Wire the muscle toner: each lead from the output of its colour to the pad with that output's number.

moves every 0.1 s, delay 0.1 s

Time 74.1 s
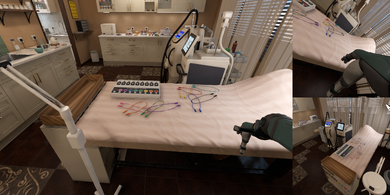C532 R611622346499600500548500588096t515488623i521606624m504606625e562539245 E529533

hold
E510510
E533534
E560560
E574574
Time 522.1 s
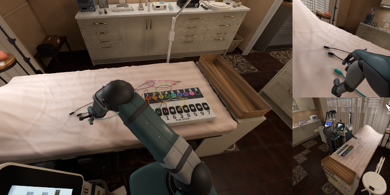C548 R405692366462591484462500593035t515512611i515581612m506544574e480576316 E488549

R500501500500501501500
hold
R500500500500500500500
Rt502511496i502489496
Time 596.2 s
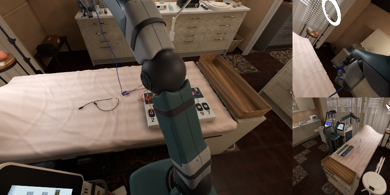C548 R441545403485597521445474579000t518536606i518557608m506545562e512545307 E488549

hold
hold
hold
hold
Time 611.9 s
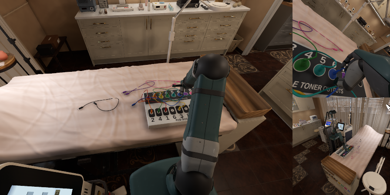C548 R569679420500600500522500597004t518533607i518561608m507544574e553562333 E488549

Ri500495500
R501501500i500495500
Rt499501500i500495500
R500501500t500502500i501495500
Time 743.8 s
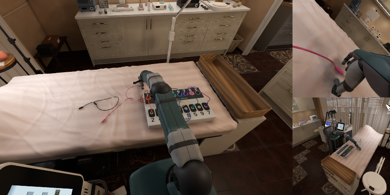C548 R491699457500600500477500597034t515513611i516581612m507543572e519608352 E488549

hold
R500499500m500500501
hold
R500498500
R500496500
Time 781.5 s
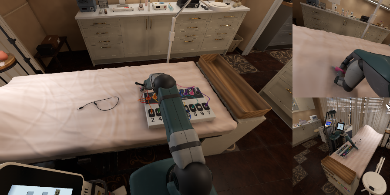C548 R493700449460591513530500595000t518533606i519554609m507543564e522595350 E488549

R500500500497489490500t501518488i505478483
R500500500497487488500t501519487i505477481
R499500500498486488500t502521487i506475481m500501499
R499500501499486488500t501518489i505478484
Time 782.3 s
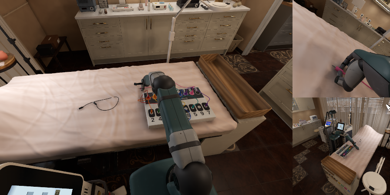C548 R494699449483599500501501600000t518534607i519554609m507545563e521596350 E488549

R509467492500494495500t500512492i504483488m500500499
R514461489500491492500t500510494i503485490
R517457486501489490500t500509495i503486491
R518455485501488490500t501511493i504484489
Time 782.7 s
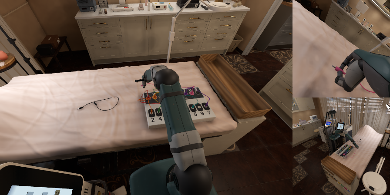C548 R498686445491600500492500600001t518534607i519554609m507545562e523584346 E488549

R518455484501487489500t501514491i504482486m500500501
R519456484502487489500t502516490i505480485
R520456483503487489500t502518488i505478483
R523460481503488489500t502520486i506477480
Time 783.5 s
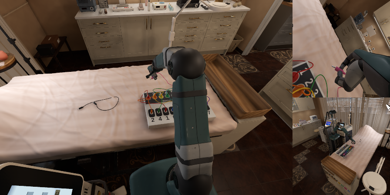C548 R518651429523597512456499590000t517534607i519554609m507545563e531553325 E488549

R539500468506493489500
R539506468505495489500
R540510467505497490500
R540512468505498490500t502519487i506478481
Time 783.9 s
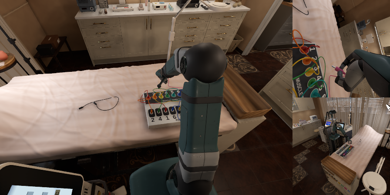C548 R536651414538589525446499584000t517534607i519554609m507545563e538543312 E488549

R540512469506499490500t502516489i505479484
R541513469506500491500t501516489i505480484
R541514470505501491500t501512492i504482487m500500499
R541515472505502490500t500508495i503485490
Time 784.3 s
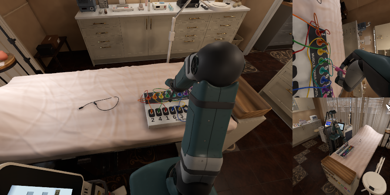C548 R551655403548581533444499583000t517534607i519554609m507545563e541541308 E488549

R542518473506503490500t501511493i504483488
R541520475506504491500t501514491i504481486
R538522478505504491500t501516490i504480484m500500501
R529524483503503493500t502518488i505478482
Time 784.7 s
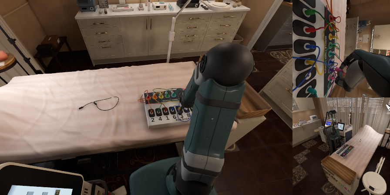C548 R570663390561569538448499586001t517534607i519554609m507545562e549544313 E488549

R520525488502503495500t502520486i505477480
R511522494
R505518498t501516490i504480484m500500499
R502510499t501512493i504483488m500501498
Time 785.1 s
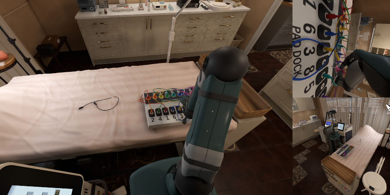C548 R577672386566565538451500587000t517534607i519554609m507545563e553550320 E488549

R500503500t500509495i503485490
R500500500m499500500
Rt500509494m500499501
hold
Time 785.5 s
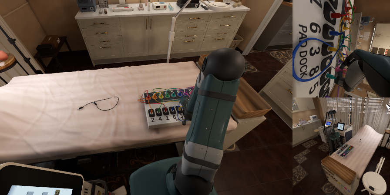C548 R578675386567564537451500587001t517533607i519554609m507546561e554552322 E488549

hold
hold
hold
R499504502499501502500
R498508503498502504500
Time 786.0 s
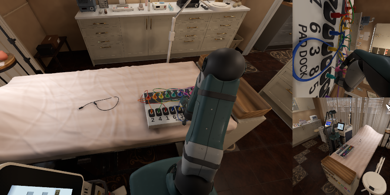C548 R578675386567565537451500587001t517534607i519554609m507545562e554552322 E488549

R498509504498502504500
R499508504498502504500t502512494i503486491
R500508504
R501507505499501502500
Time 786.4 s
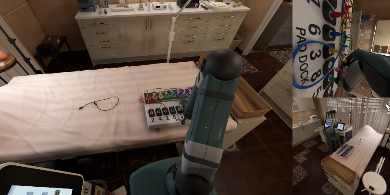C548 R577678387564569534453500588001t517534607i519554609m507545562e554553324 E488549

R502506505
R502504504500500500500
R501502502
R500501501
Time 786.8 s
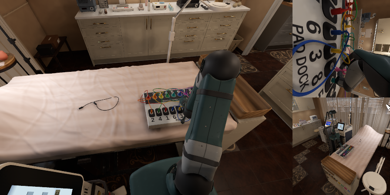C548 R578681389563571533454500589001t517534607i519554609m507545562e555556326 E488549

hold
hold
R501502501t502510494i503487491
R500503502t501508495i502489493
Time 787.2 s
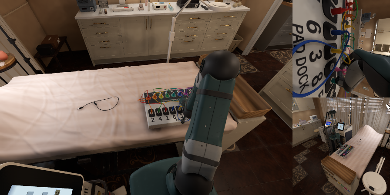C548 R578681389563571533454500589001t517534607i519554609m507545562e555556326 E488549

R498502500501499499500t501507496i502490494
R496501497502498497500
R495500496502497496500t502506496
R494500495501497497500
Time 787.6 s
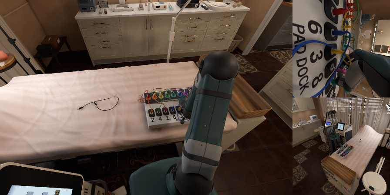C548 R577681390564569535452499588001t516534607i520554610m507545562e554557327 E488549

R494500495501497497500i500490494
R494500495502497497500i500490494
R496501496501498498500t501505497i500491494
hold
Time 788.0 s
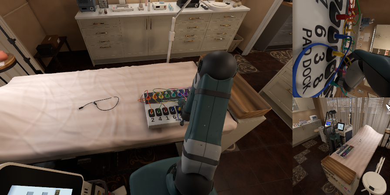C548 R575680388565565539449499586001t517533607i519554610m507545562e553557328 E488549

R499501499i502491495
Rm500500501
R499501499t501507496i502490494m500500502
R499502499t502514492i503483488m500499503
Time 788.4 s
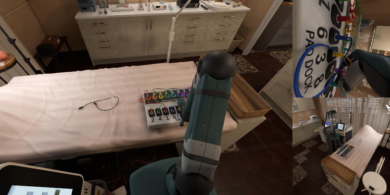C548 R575680388566564540448500586001t517533607i519554610m507545562e553557328 E488549

R498502498t503521486i505477481
R498503498t504524484i506475479m499500500
R499505499m500501499
R499506499m500501498
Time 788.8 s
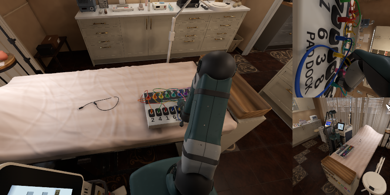C548 R574681388565564540448500585000t516534607i519554610m506544565e553557328 E488549

R499506499
R499505499
hold
hold
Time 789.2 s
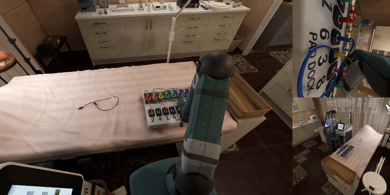C548 R574682388565564540448499585001t515534607i519554610m507545563e553558329 E488549

R500504499
hold
hold
hold
R500502500500500500500i506475479
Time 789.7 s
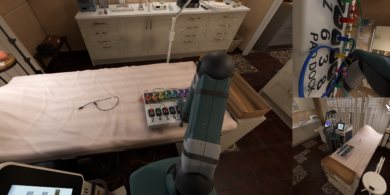C548 R574682388565564540448499585001t515534607i519554610m507545563e553558329 E488549

R500501500t505520488i505480483m500500501
Rt503509494i502494492m500499506
R501500500t502498499i499507497m500499510
R501498500498503504500t502495501i499510498
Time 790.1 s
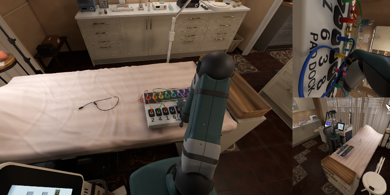C548 R574682388565564540448499585001t516534607i519555610m507544565e553558329 E488549

R502495501496505509500t502494501i498510499m500500507
R503493500494508511500t501496500i499506500
R504494500493509513500t500499499i500501500m499500504
R503493501494510513500t500501499
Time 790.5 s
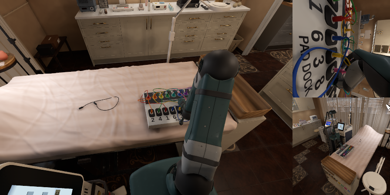C548 R575680387559575530456499590011t518528607i517565607m507543575e553553324 E488549

R503493501495511513500
R503495500495511513500m500501501
R502497501495512513500
R502497501496513513500
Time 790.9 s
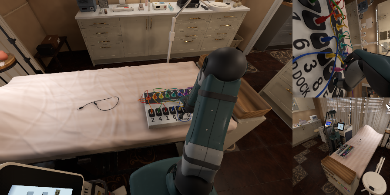C548 R576679387549585517469499595010t518529606i518565607m506543576e553550320 E488549

R501498500497513513500m500501500
R501499500498513512500m500500499
R501499500499513512500
R500499500499513511500
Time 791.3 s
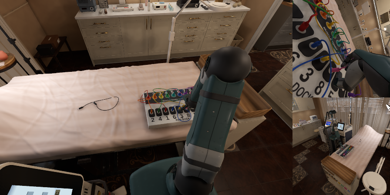C548 R575678386534594505487499599010t518530606i518565607m506544576e553549318 E488549

R500500500500514511500m500500499
R501500500500514511500
R501499500501514511500
R501499500502514510500
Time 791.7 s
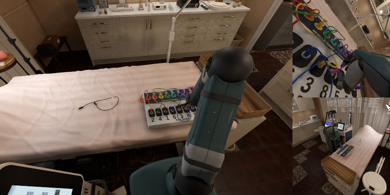C548 R575678386518598499508500600009t518530606i518564607m506544575e554548317 E488549

R501500499502514510500
R500500500502512508500
R500499500501509506500
R500500500501505503500i500500501
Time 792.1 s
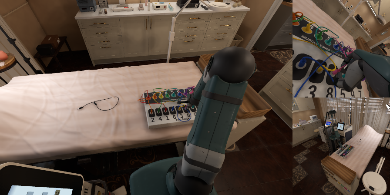C548 R574678386503600500528499596009t518530606i518564607m506544574e555548317 E488549

R501500500i499500501
R501500500500500500500
hold
R500500500t500505500i501494500
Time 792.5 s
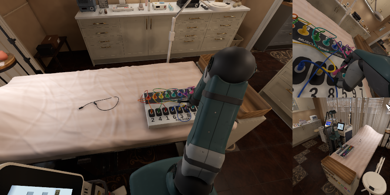C548 R575678386500600500532499595009t518530606i518564608m506544574e555548317 E488549

hold
R499500500499500501500i501494499
Ri501494499
Rt500501500i501494500
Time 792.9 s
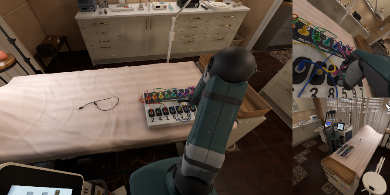C548 R574678386500600500532500595002t518534606i519558608m506544574e555548317 E488549

R500501499t500502500
Rt500503500i500495499
R500502500500500500500t500503500i500495499
R500503500t500499500
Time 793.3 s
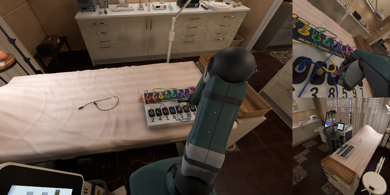C548 R574678386500600500532501595000t518536607i519553608m506544574e555548317 E488549

R500505500t500503498i501496498
R500506500t502513492i503488491m500500497
R500506500t503522487i505481485
R500507499t503525484i505479482m500500497
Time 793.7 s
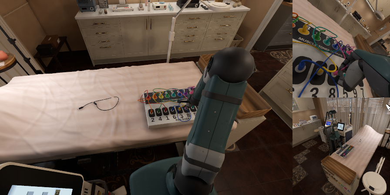C548 R574679386500600500532500595000t518535606i519552608m506544573e555549318 E488549

R500509499m500500497
R500510499m500500497
R500512499m500500497
R499513498m500500497
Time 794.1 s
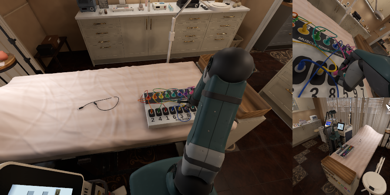C548 R575679387500600500532500595000t517535606i519552608m506544569e555549319 E488549

hold
Rm500500497
hold
hold
R500505499t503521488i504482486
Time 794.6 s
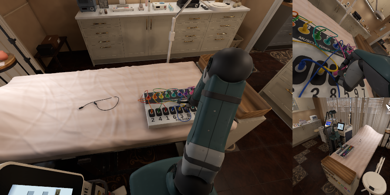C548 R575680386500600500532500595000t517535606i519553608m506544565e556550319 E488549

R500502500t500506499i500498497m500500502
R500501500500500500500t498486505i497520503m500500505
R500500500t497478506i497526504m500500506
Rt497475504i496531504m500500507
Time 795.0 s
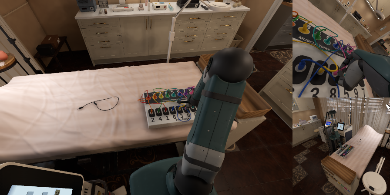C548 R574680386500600500532500595015t516526610i517567611m506544570e555550319 E488549

R499499500t499486501i497523500m500500507
Rt500495499i498516498m500500506
Rm500500504
Ri499504500
